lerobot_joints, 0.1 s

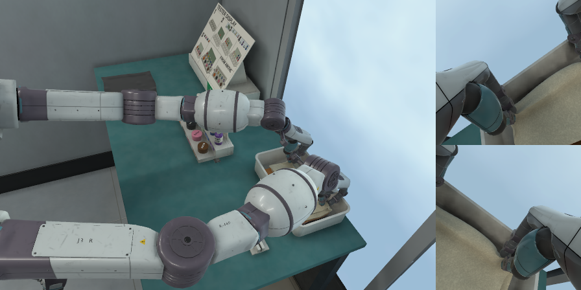R joints 109 22 -84 43 70 -49 19, 1066 -206 69, 0 0 -100, 99 10 0, 2, tips 20 43 153, 31 62 155, 6 68 151. L joints 102 3 -59 38 39 -60 28, 1058 -5 72, 0 0 -100, -100 7 0, 0, tips 22 -46 152, 29 -57 153, 7 -57 153. Torso joints 409. Base. Camera 457 -675 968, 28 65 -70, 93 -36 4
{"right_j1.pos": 109.5, "right_j2.pos": 22.1, "right_j3.pos": -83.7, "right_j4.pos": 42.8, "right_j5.pos": 70.0, "right_j6.pos": -49.3, "right_j7.pos": 19.3, "right_grip.pos": 1, "right_thumb_x.pos": 20.3, "right_thumb_y.pos": 43.3, "right_thumb_z.pos": 152.9, "right_index_x.pos": 30.5, "right_index_y.pos": 62.4, "right_index_z.pos": 154.9, "right_middle_x.pos": 5.9, "right_middle_y.pos": 68.4, "right_middle_z.pos": 150.7, "left_j1.pos": 102.4, "left_j2.pos": 3.3, "left_j3.pos": -58.9, "left_j4.pos": 37.6, "left_j5.pos": 39.4, "left_j6.pos": -60.3, "left_j7.pos": 28.4, "left_grip.pos": 0, "left_thumb_x.pos": 21.6, "left_thumb_y.pos": -45.5, "left_thumb_z.pos": 151.7, "left_index_x.pos": 29.4, "left_index_y.pos": -57.4, "left_index_z.pos": 153.1, "left_middle_x.pos": 6.6, "left_middle_y.pos": -57.2, "left_middle_z.pos": 153.2, "t1.pos": 408.9, "forward.pos": 0.0, "left.pos": 0.0, "turn_left.pos": 0.0}

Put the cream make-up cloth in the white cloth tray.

{"right_j1.pos": 109.6, "right_j2.pos": 21.3, "right_j3.pos": -83.4, "right_j4.pos": 41.1, "right_j5.pos": 70.2, "right_j6.pos": -49.3, "right_j7.pos": 18.8, "right_grip.pos": 0, "right_thumb_x.pos": 24.6, "right_thumb_y.pos": 73.1, "right_thumb_z.pos": 141.1, "right_index_x.pos": 28.2, "right_index_y.pos": 41.7, "right_index_z.pos": 145.6, "right_middle_x.pos": 5.9, "right_middle_y.pos": 68.3, "right_middle_z.pos": 150.1, "left_j1.pos": 103.1, "left_j2.pos": 2.4, "left_j3.pos": -58.6, "left_j4.pos": 35.4, "left_j5.pos": 39.7, "left_j6.pos": -59.5, "left_j7.pos": 27.4, "left_grip.pos": 0, "left_thumb_x.pos": 24.7, "left_thumb_y.pos": -70.5, "left_thumb_z.pos": 141.7, "left_index_x.pos": 28.4, "left_index_y.pos": -41.3, "left_index_z.pos": 145.8, "left_middle_x.pos": 6.9, "left_middle_y.pos": -50.8, "left_middle_z.pos": 149.5, "t1.pos": 408.9, "forward.pos": -0.1, "left.pos": 0.1, "turn_left.pos": 0.0}
